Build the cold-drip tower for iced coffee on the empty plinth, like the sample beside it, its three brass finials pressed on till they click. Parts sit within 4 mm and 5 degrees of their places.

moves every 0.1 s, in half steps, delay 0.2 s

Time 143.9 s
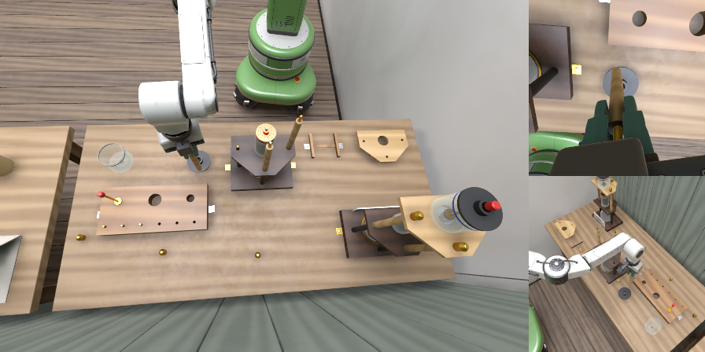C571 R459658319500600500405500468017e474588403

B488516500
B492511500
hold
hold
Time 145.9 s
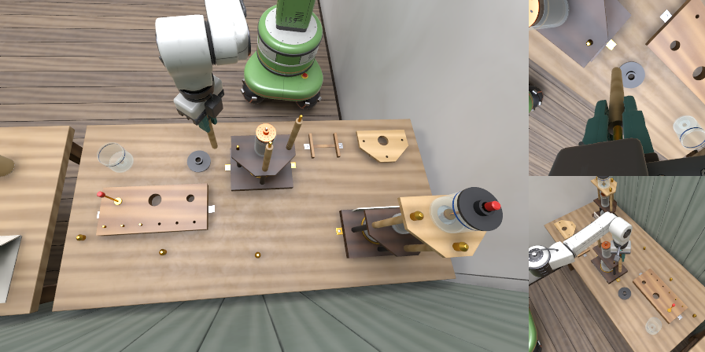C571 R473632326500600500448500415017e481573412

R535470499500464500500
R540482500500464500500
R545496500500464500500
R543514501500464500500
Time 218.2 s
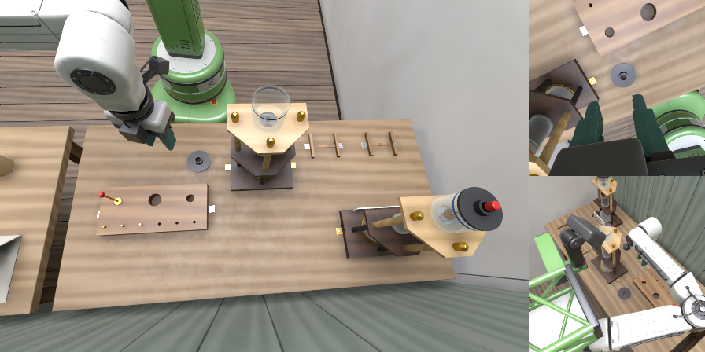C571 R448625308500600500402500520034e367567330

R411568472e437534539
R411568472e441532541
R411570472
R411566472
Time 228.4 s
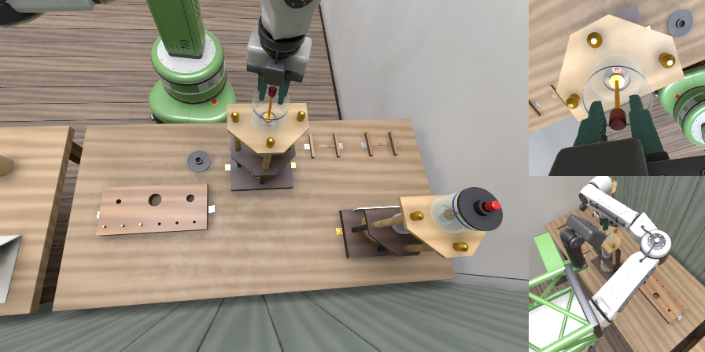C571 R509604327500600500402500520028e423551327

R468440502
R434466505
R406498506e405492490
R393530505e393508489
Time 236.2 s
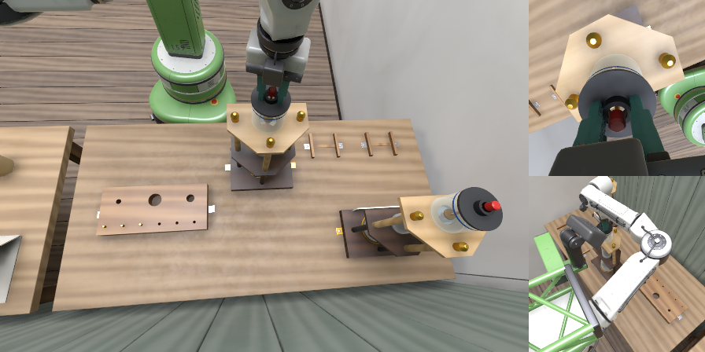C571 R509604327500600500402500520029e423551327

R500500500500500500513
hold
hold
hold
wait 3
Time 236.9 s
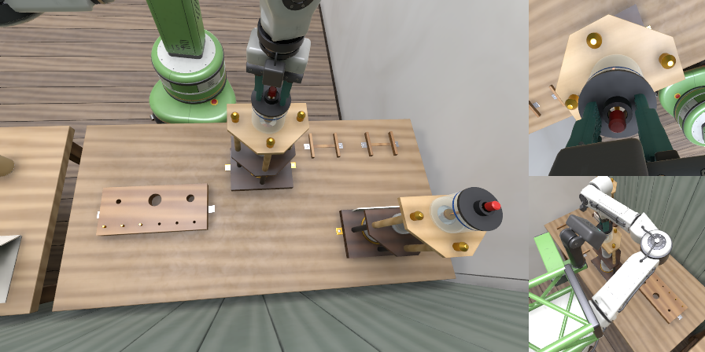C571 R509604327500600500402500520042e423551327

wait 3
R498480501
R498460501500500500540e502474506
R497444502500500500540e498464508
R491442508500500500540e495464508
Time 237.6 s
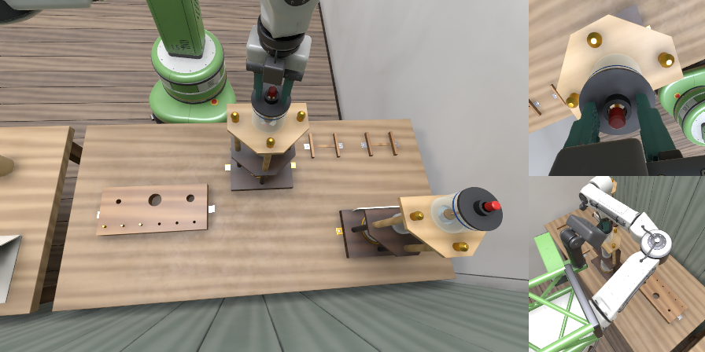C571 R509602327500600500402500520042e423550327

R472448523500500500540
R454460539500500500540
R440474551500500500535
R435484554
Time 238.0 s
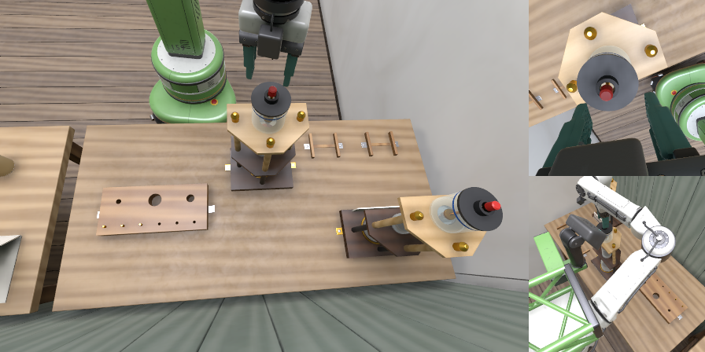C571 R505591330501600500402501520063e421543328

R444492546
R461498532
R480500517
hold
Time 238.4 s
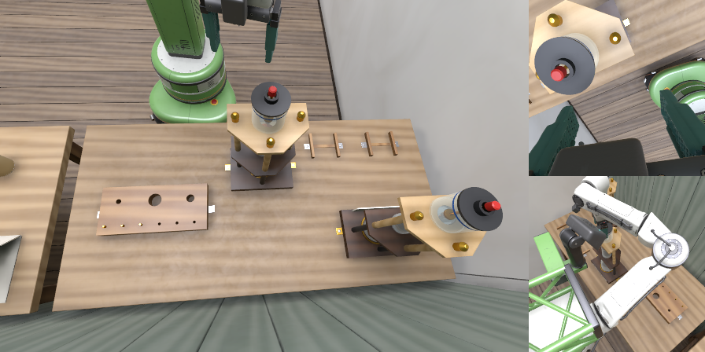C571 R493588340501600500402501520093e409539328

hold
hold
hold
hold
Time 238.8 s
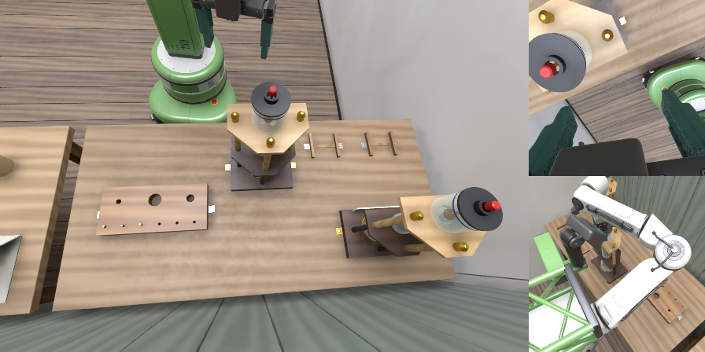C571 R492588341501600500402501520094e407539328

hold
hold
hold
hold
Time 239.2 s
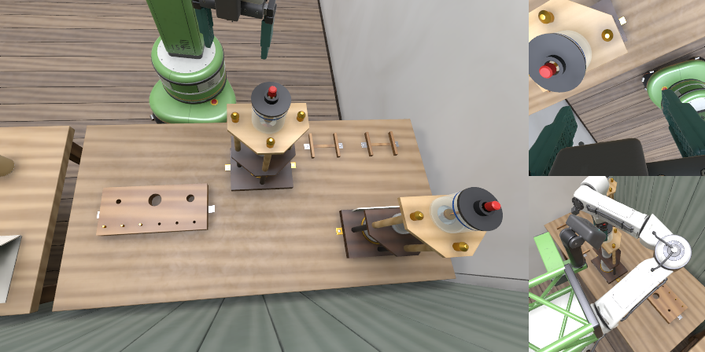C571 R492588341500600500402500520094e407539328

hold
hold
hold
hold
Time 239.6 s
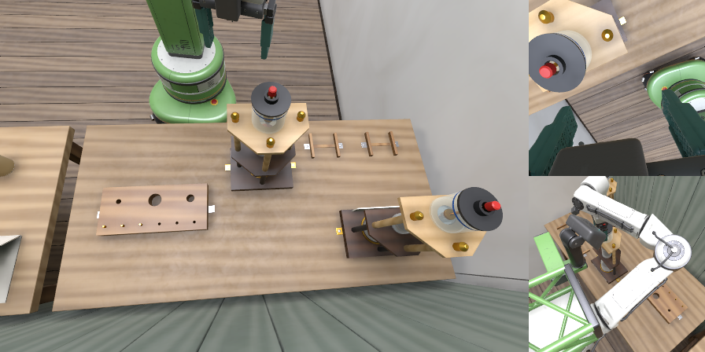C571 R492588341500600500402500520094e407539328

done
